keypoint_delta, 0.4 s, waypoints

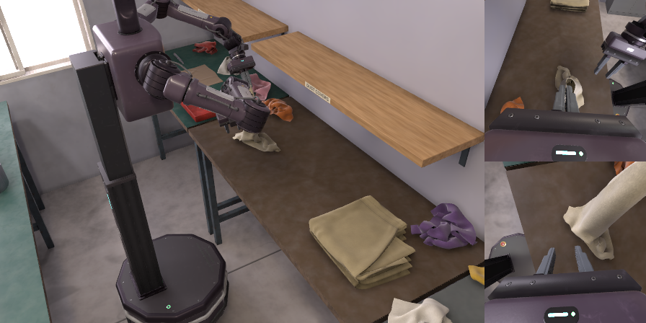R -109 1044 1652, 3 91 41, 95 -14 26, 38. L -33 931 1813, 30 74 -60, -89 0 -45, 2. Base. Camera 1176, -4 59 80, 100 7 0

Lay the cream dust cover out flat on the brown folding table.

R501500501 L507501487496501498504501503 B500514500
